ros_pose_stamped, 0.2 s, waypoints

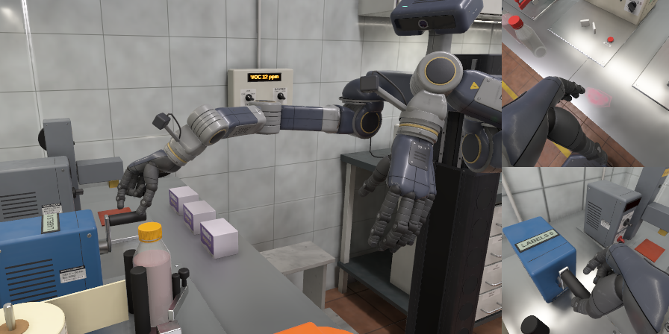R 775 -106 186, 45 26 -85, 52 -86 1, 27, tips 15 18 125, 15 76 125, 6 44 74, -10 40 66, -22 39 59. L 457 260 246, 17 -47 -87, -45 -82 35, 96, tips 15 12 123, 21 -106 124, 4 -106 125, -13 -107 122, -28 -104 102. Camera 899 720 492, -42 -87 -27, -90 44 0
right_pose: {position: {x: 0.7754, y: -0.1064, z: 0.1859}, orientation: {x: -0.927, y: -0.260, z: -0.262, w: 0.066}}
right_gripper: {position: 0.0270}
right_thumb: {thumb_x: 0.0147, thumb_y: 0.0180, thumb_z: 0.1247}
right_index: {index_x: 0.0151, index_y: 0.0763, index_z: 0.1255}
right_middle: {middle_x: 0.0061, middle_y: 0.0437, middle_z: 0.0741}
right_ring: {ring_x: -0.0100, ring_y: 0.0401, ring_z: 0.0659}
right_little: {little_x: -0.0216, little_y: 0.0394, little_z: 0.0594}
left_pose: {position: {x: 0.4572, y: 0.2604, z: 0.2460}, orientation: {x: 0.943, y: -0.209, z: 0.139, w: 0.216}}
left_gripper: {position: 0.0960}
left_thumb: {thumb_x: 0.0150, thumb_y: 0.0120, thumb_z: 0.1231}
left_index: {index_x: 0.0211, index_y: -0.1057, index_z: 0.1242}
left_middle: {middle_x: 0.0040, middle_y: -0.1062, middle_z: 0.1253}
left_ring: {ring_x: -0.0126, ring_y: -0.1069, ring_z: 0.1216}
left_little: {little_x: -0.0282, little_y: -0.1044, little_z: 0.1022}

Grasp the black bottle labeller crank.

right_pose: {position: {x: 0.7828, y: -0.1027, z: 0.1701}, orientation: {x: -0.927, y: -0.260, z: -0.263, w: 0.065}}
right_gripper: {position: 0.0209}
right_thumb: {thumb_x: 0.0147, thumb_y: 0.0230, thumb_z: 0.1247}
right_index: {index_x: 0.0152, index_y: 0.0713, index_z: 0.1255}
right_middle: {middle_x: 0.0061, middle_y: 0.0437, middle_z: 0.0742}
right_little: {little_x: -0.0213, little_y: 0.0396, little_z: 0.0593}
left_pose: {position: {x: 0.4576, y: 0.2605, z: 0.2458}, orientation: {x: 0.944, y: -0.209, z: 0.140, w: 0.216}}
